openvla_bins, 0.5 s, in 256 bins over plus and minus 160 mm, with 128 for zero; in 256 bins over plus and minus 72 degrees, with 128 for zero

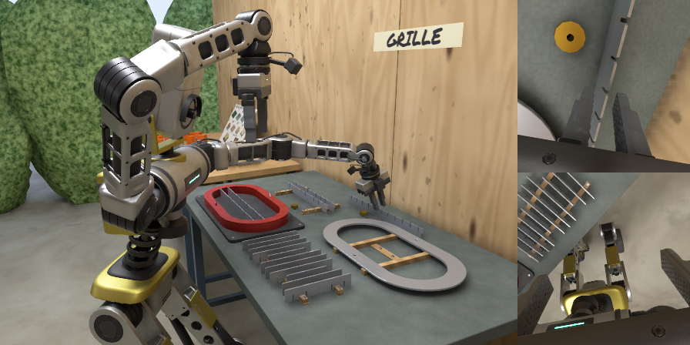R -3 -86 854, 4 96 27, -20 27 -94, 110. L 432 115 1450, 35 86 38, 85 -46 26, 21. Base. Camera 569, -4 -96 -27

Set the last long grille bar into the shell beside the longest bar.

128 128 128 128 128 128 255 137 150 138 128 128 128 48 128 128 128
